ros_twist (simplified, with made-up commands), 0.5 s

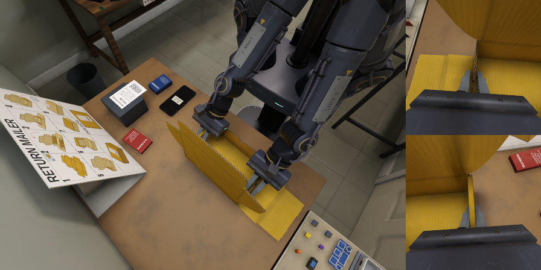R 512 -53 26, 60 -2 -80, -3 -100 0, 9. L 523 173 24, 61 -2 -79, -4 -100 0, 15. Base. Camera 713 164 643, -33 -33 -88, -68 74 -2

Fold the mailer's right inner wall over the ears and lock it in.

right_twist: {linear: {x: 0.000, y: 0.000, z: 0.000}, angular: {x: 0.00, y: 0.00, z: 0.00}}
right_gripper: {position: 0.007}
left_twist: {linear: {x: -0.011, y: 0.000, z: 0.041}, angular: {x: 0.00, y: 0.00, z: 0.00}}
left_gripper: {position: 0.030}
cmd_vel: {linear: {x: 0.000, y: 0.000}, angular: {z: 0.000}}
